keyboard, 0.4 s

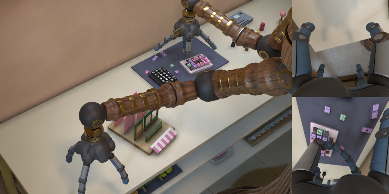R 236 1405 1696, 2 100 0, -6 0 100, 9, tips 0 -13 163, 142 0 161, 0 15 163, -140 0 163. L -131 1312 921, 0 100 0, 39 0 92, 195, tips 0 110 179, 110 0 179, 0 -110 179, -110 0 179. Base. Camera 1469, 2 72 70, 100 -3 0

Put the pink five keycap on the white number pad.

R> d39 f1 s29 e37 j1 x4
